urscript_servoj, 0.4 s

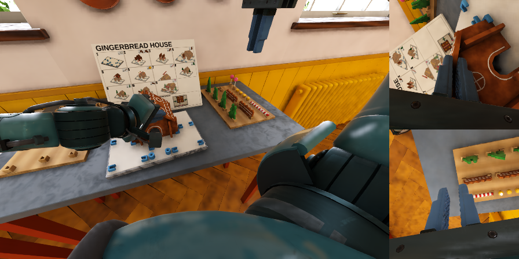R joints 166 60 -134 93 -57 115 -54, 351 -389 293, 0 -1 -100, 98 -18 1, 15. L joints 109 19 -103 119 41 -41 140, 429 -127 126, 51 -71 -49, 13 63 -77, 7. Torso joints 251. Base. Head -32 43. Camera 99 -44 364, 62 -39 -68, -53 -85 0
servoj([2.9004, 1.0498, -2.3307, 1.6165, -0.9921, 2.0085, -0.9360]) # right
rq_move(221) # right
servoj([1.9020, 0.3329, -1.8052, 2.0753, 0.7113, -0.7226, 2.4450]) # left
rq_move(240) # left
set_torso([0.251])
set_base([0.000, 0.000, 0.0000])
set_head([-0.5630, 0.7463])

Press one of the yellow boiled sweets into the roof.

servoj([1.8992, 0.3343, -1.8061, 2.0761, 0.7074, -0.7221, 2.4454]) # left
rq_move(221) # left
set_base([0.000, 0.000, 0.0001])
